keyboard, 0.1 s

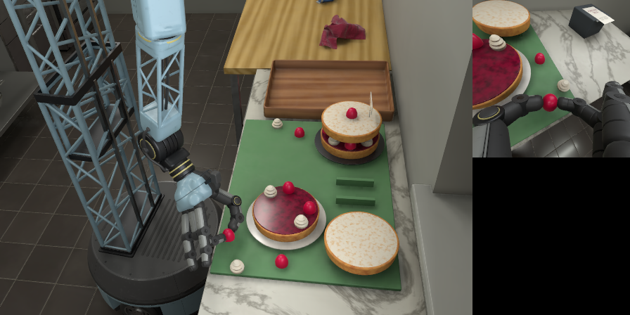R -92 894 723, 52 69 -50, -61 -12 -79, 22, tips 0 -26 158, 30 106 171, 0 19 160, -30 106 171. Camera 955, -5 67 74, 100 8 0

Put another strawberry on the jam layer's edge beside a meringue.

> d8 r8 w8 q4 x15
